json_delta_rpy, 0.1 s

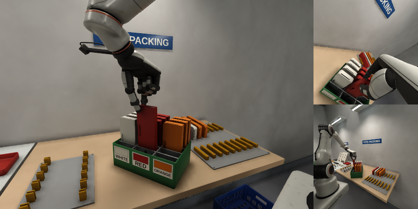R 600 92 253, -7 -9 -99, 38 -92 6, 4, tips 21 49 176, 23 84 178, 9 65 89, -14 61 80, -31 59 73. Base. Camera 146 399 395, 74 -63 -24, -64 -77 2

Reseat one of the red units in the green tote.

{"arm": {"position": {"x": 0.0, "y": 0.2, "z": -11.1}, "grip": 0.00}}
